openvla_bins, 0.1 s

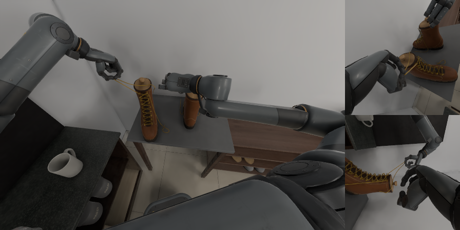R -15 -126 514, -31 -20 93, -93 -15 -34, 4, tips 17 32 107, 25 61 109, 6 44 75, -13 40 66. L -258 -161 510, 0 65 76, -69 55 -47, 0, tips 17 -40 108, 24 -51 109, 6 -44 65, -13 -42 58. Base. Camera 630, 0 -65 -76

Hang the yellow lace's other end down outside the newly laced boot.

128 128 128 128 128 128 12 128 128 128 128 128 128 128 128 128 128 128 128 127 127 128 128 128 128 0 128 128 128 128 128 128 128 128 128 128 128 128 128 128 128
